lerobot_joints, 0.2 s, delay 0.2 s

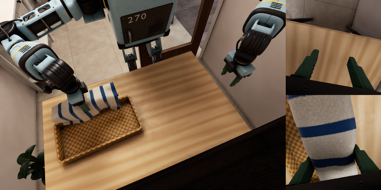R joints 85 78 -69 119 85 -91 -55, 389 -401 155, 0 0 -100, -100 -8 0, 70. L joints 110 47 -99 99 -90 82 -37, 498 251 141, 0 0 -100, 100 1 0, 58. Torso joints 468. Base. Camera 769 -212 736, -48 10 -87, 32 95 -7
{"right_j1.pos": 85.3, "right_j2.pos": 78.4, "right_j3.pos": -68.8, "right_j4.pos": 118.5, "right_j5.pos": 85.4, "right_j6.pos": -90.6, "right_j7.pos": -55.1, "right_grip.pos": 63, "left_j1.pos": 109.9, "left_j2.pos": 46.9, "left_j3.pos": -98.5, "left_j4.pos": 99.5, "left_j5.pos": -90.0, "left_j6.pos": 82.4, "left_j7.pos": -37.0, "left_grip.pos": 53, "t1.pos": 468.1, "forward.pos": 0.0, "left.pos": 0.0, "turn_left.pos": 0.0}

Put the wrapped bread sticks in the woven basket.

{"right_j1.pos": 80.5, "right_j2.pos": 69.1, "right_j3.pos": -71.5, "right_j4.pos": 106.1, "right_j5.pos": 78.5, "right_j6.pos": -84.9, "right_j7.pos": -58.4, "right_grip.pos": 61, "left_j1.pos": 109.9, "left_j2.pos": 47.0, "left_j3.pos": -98.5, "left_j4.pos": 99.5, "left_j5.pos": -90.0, "left_j6.pos": 82.4, "left_j7.pos": -37.0, "left_grip.pos": 53, "t1.pos": 468.0, "forward.pos": -0.1, "left.pos": -0.1, "turn_left.pos": 0.0}
